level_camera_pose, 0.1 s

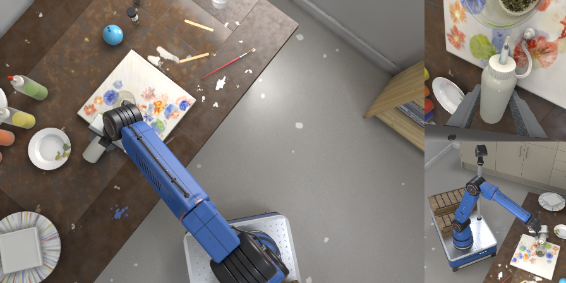R -388 1109 124, -52 85 -12, 77 40 -50, 53. Camera 1148, 0 99 11, 100 0 0
R403777281448585488577540450053

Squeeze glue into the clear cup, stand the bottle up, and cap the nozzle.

R403777281448585488577540449051
